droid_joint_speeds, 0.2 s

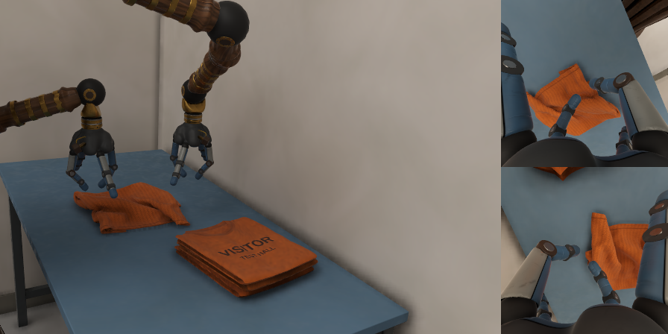R joints 27 77 -121 87 76 -59 -49, 651 -101 960, 0 0 -100, -46 89 0, 30, tips 0 -25 178, 142 0 161, 0 24 178, -146 0 158. L joints -5 -14 -34 121 -9 -108 28, 338 -12 959, 1 0 -100, -99 12 -1, 30, tips 0 26 177, 145 0 159, 0 -24 177, -143 0 161. Torso joints 614. Base. Camera -393 -1308 1489, 71 64 -30, 68 -73 7

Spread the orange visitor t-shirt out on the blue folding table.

[0.08, -0.12, -0.08, 0.04, -0.17, 0.06, 0.53, 0.90, 0.000, -0.009, 0.004, 0.001, 0.000, 0.002, 0.000, 0.013, 0.007, -0.001, 0.000, -0.010, -0.02, 0.01, 0.01, -0.18, 0.00, 0.22, -0.08, 0.97, 0.000, -0.039, -0.019, -0.033, 0.000, 0.025, 0.000, 0.049, -0.030, 0.041, 0.000, 0.034, -0.004, 0.000, 0.000, 0.00]
